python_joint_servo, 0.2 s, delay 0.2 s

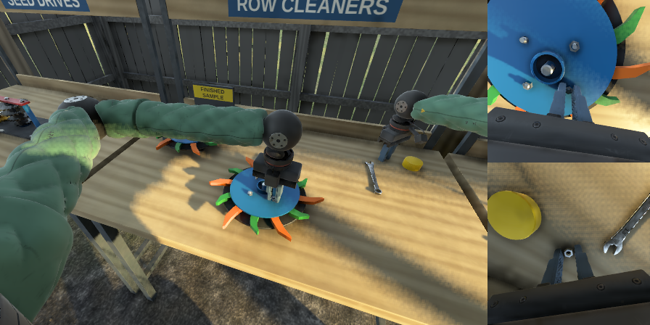R joints 97 37 -109 77 -81 76 -7, 938 -269 13, 0 0 -100, -71 70 0, 21. L joints 83 42 -85 130 86 -93 81, 565 79 67, 0 0 -100, -12 -99 0, 12. Torso joints 602. Base. Camera 146 26 522, 74 25 -63, 31 -95 0
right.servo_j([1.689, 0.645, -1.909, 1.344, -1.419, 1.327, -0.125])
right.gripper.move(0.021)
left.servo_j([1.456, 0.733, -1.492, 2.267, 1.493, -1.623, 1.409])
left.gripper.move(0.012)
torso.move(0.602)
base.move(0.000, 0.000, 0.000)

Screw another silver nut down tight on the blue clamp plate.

right.servo_j([1.690, 0.645, -1.908, 1.344, -1.419, 1.329, -0.125])
left.servo_j([1.476, 0.734, -1.512, 2.265, 1.504, -1.608, 0.579])
left.gripper.move(0.000)
torso.move(0.601)
